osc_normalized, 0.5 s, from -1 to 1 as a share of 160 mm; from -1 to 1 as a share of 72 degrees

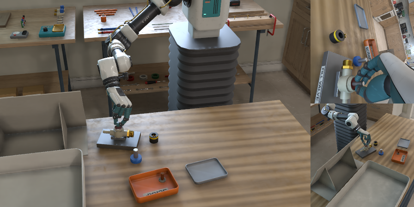R 511 -491 94, 31 -30 -90, 74 68 3, 4, tips 14 36 124, 24 55 125, 6 56 125, -10 43 56, -22 42 51. Base. Camera 1709 -544 945, -83 14 -54, 17 99 0

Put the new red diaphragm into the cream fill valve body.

[0.016, 0.012, 0.133, 0.009, 0.002, -0.021, 0.07, -0.001, -0.166, 0.011, 0.005, 0.160, 0.007, 0.001, 0.157, 0.009, 0.002, -0.013, 0.021, -0.003, -0.008, 0.020, 0.000, 0.000, 0.000]
